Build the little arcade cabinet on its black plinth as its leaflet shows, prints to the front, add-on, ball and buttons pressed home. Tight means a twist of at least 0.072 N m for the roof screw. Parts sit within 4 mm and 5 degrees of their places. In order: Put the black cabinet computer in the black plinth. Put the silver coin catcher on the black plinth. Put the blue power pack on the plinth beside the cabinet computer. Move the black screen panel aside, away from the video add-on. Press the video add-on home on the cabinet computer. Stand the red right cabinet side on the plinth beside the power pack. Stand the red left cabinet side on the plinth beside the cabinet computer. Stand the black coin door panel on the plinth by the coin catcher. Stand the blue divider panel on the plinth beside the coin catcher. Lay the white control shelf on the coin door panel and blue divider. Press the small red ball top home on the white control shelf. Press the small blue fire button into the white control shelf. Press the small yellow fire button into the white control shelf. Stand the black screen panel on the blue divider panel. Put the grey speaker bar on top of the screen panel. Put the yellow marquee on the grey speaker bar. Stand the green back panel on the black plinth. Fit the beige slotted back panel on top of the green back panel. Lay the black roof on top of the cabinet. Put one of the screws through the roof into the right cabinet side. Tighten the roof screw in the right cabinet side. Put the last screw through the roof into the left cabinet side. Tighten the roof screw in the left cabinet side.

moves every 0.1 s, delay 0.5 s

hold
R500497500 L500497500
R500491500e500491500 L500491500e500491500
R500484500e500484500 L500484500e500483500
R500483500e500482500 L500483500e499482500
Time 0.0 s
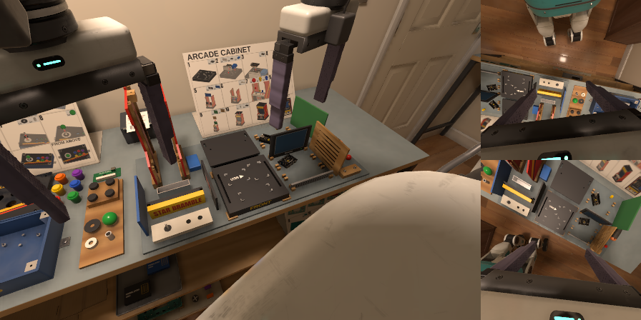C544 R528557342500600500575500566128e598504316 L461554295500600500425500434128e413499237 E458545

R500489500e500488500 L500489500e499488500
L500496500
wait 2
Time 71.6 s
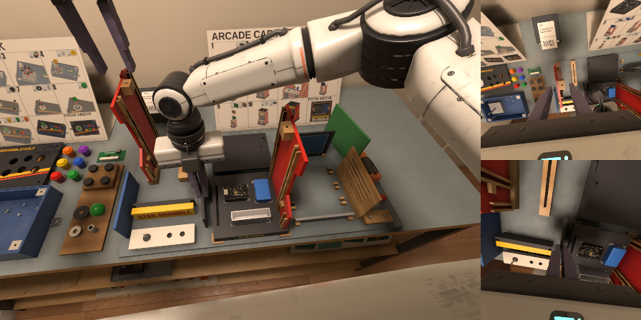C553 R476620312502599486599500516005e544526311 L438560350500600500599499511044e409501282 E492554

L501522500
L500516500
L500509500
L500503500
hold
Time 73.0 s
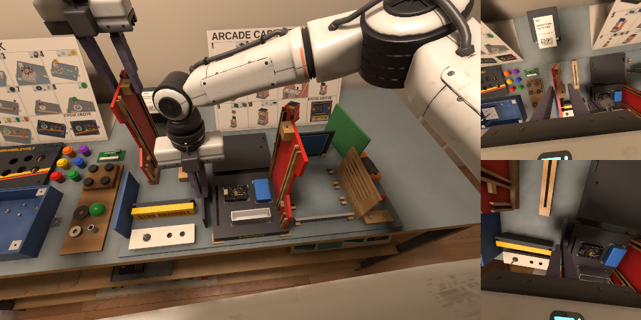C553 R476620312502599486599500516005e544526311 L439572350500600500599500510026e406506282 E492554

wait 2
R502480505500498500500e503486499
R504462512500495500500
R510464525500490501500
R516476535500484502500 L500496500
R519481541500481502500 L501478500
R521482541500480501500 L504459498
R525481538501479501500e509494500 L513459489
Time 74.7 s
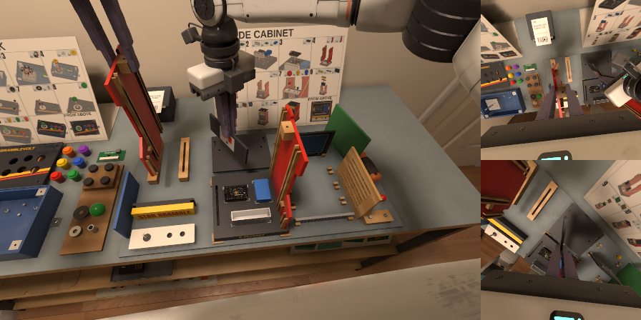C553 R495596343503599489574505567005e556518311 L448555343500600501599500510023e409496279 E492554

R546502485502477502500 L541506469
R542509483502480501500 L529513477
R538515483501482501500 L516518487
R530521486500486501500 L508516494
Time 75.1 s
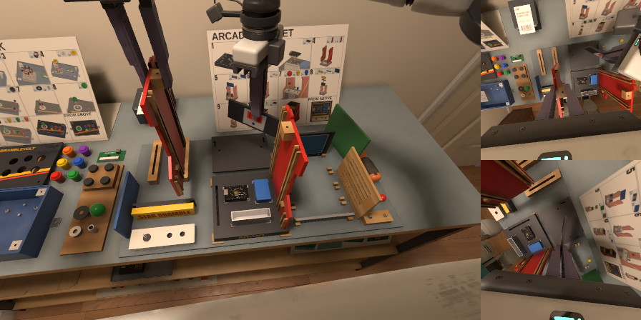C553 R513587350503600493542504591005e571514310 L467554328500600501599500510023e412491278 E492554

R521524489500491501500e522509488 L505510497
R514520491501494500500 L502505498
R509513494501496500500
R504506497 L500500500
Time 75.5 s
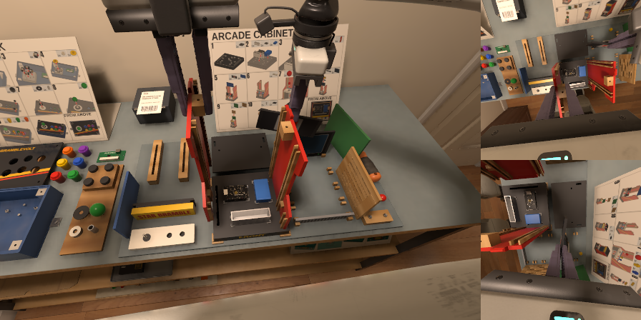C553 R532588345501600499508501600005e593515303 L484557316500600501599500510023e418488279 E492554

hold
hold
hold
L500499500
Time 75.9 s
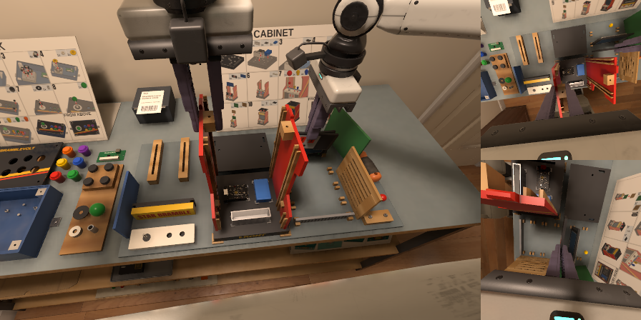C553 R543597340500600500491500600005e604519298 L487562314500600500599500510023e419490280 E492554

R500500500
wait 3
L500505500e501498500
L501509500
L500509499
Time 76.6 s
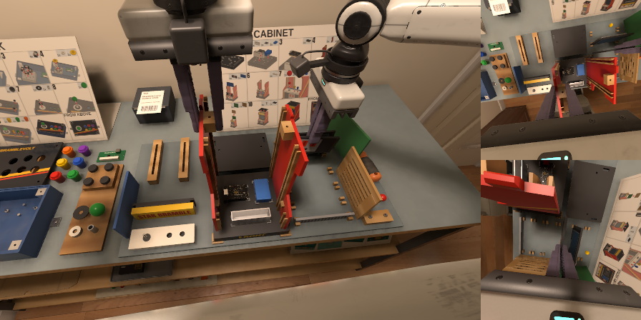C553 R544599339500600500490500599005e606520297 L487562314500600500599500510023e419490280 E492554

L500507499
L500506500500499500500
L500505500
L500503500
hold
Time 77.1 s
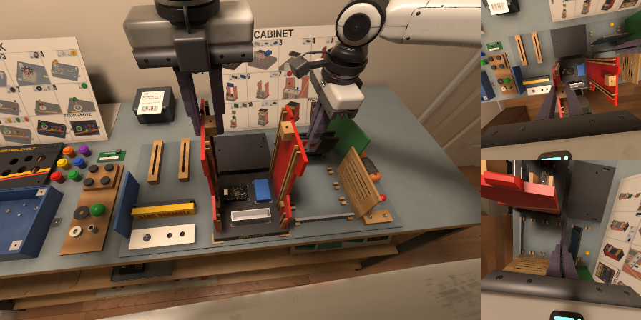C553 R544599339500600500490500599005e606520297 L487565314500600500599500510023e420490280 E492554

L500500500
hold
L500501500
L500505500
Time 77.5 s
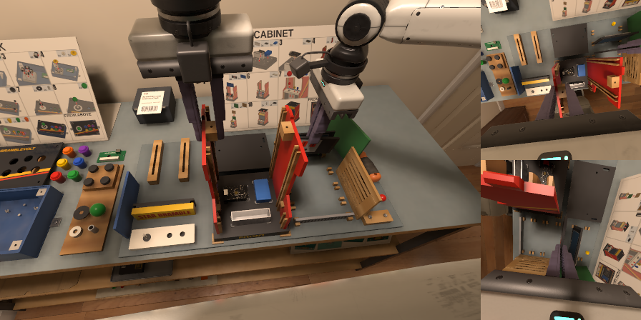C553 R544599339500600500490500599005e606520297 L487568314500600500599500511023e420491281 E492554

L500509500
L500509500
L500506500
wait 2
L500502500500500500510
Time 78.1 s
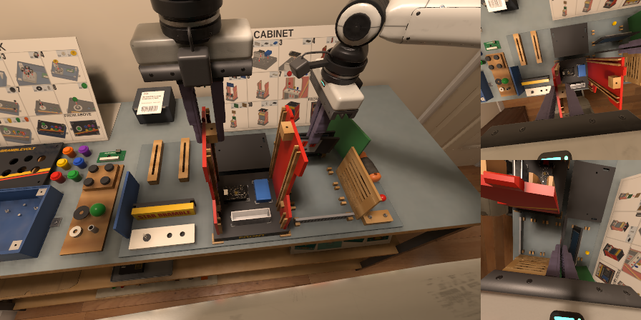C553 R544599339500600500490500599005e606520297 L487570314500600500599500511023e420491281 E492554

L500502500500500500508
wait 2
L500501500
hold
R501496498 L500495499
R507481489 L499478499
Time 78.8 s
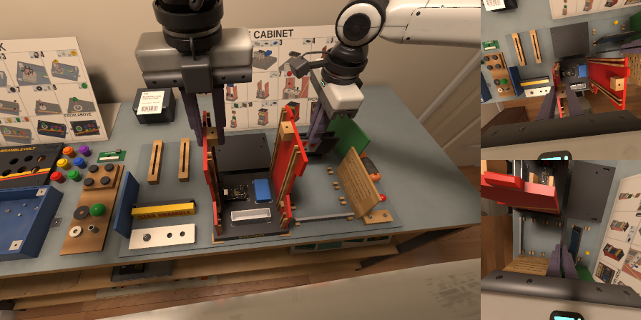C553 R544599339500600500490500599005e606520297 L487572314500600500599500511023e420492282 E492554

R513465478500500499500 L496462499
R518464469 L482469497
R520472463499500499500 L467489496500500500495
R520484457499500498500e524498473 L460512496
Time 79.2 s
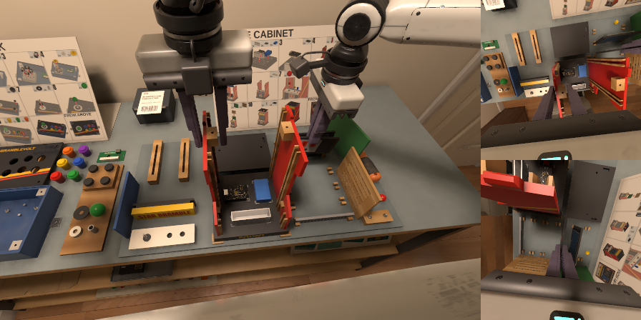C553 R544599339500600500490500599005e606520297 L487572314500600500599500511031e420493282 E492554

R518494453499500497500e523501473 L460527496
R513500450499500497500e518503477 L462535495
R504502450499500497500e509501486 L462537496500500501500
R485503457499500496500 L462538496
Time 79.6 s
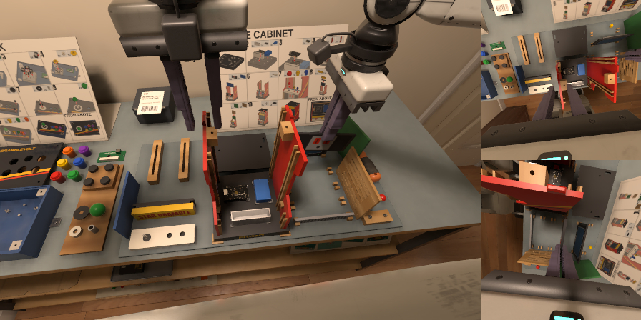C553 R549588331500600501490499599005e613516290 L483560313500600501599500511031e416489278 E492554

R467503467498500496500 L462537496
R456503475498500496500 L462537496e475517486
R451503480499500498500 L462538496e477516485
R449502484500500499500 L463537496
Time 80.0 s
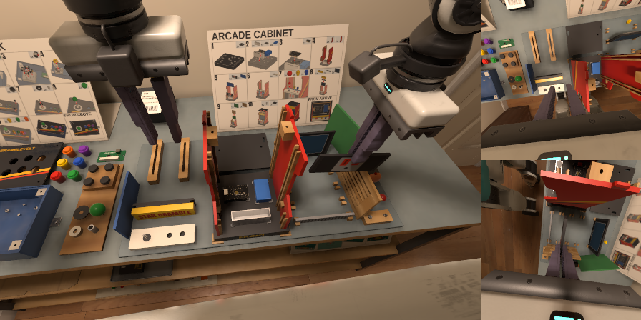C553 R557583311503600502490499599005e623517278 L466570311501600500599499511026e401494273 E492554

R448502489500500499500e439483532 L464536495
R447502495500500499500e437487526 L470533497
R448503500499500499500e441493520 L478529497
R457506503 L487520499
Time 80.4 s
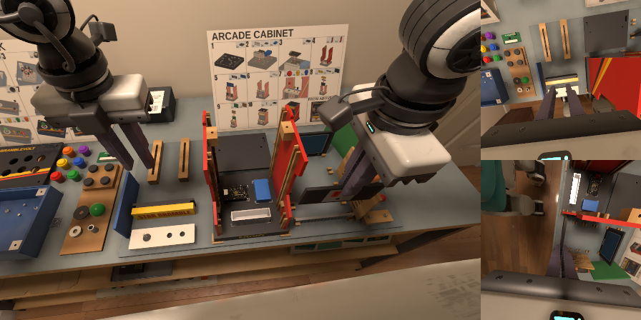C553 R545584296509600501490500599005e613511288 L450586309500600500599500511026e389502268 E492554

R469508505500500500500 L492513499
R480507504 L496506499
R487505503
R493502502
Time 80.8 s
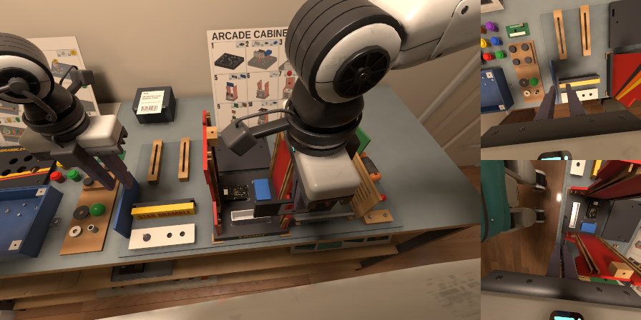C553 R523585291513599502490500599005e587503302 L434602308500600500599500511026e380511261 E492554

hold
hold
hold
hold
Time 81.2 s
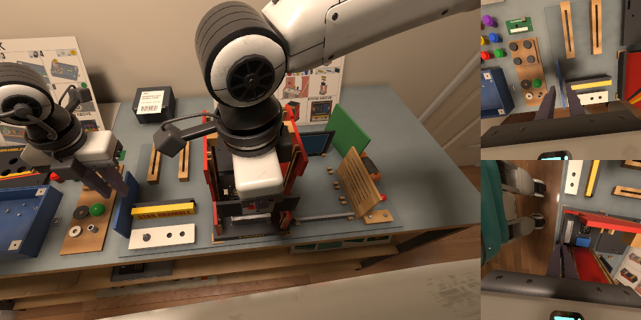C553 R508588292514599501490501599005e570504307 L430609307500600500599500511026e378514260 E492554

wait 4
R502503500
R504506501501500499500
R503509501
R501510500
R500509500
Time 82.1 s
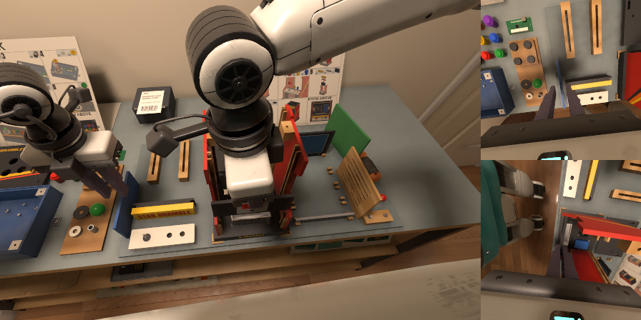C553 R506588292514599501490500599005e569504307 L430609307500600501599500511026e378514260 E492554

R500507500
R500506500
R500506500
hold
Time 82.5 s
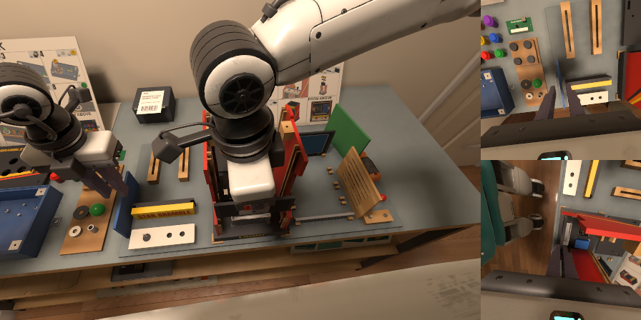C553 R507591293514599502490500599005e569505308 L430609307500600501599500511026e378514260 E492554

R500501500
hold
hold
R500506500 L500512501
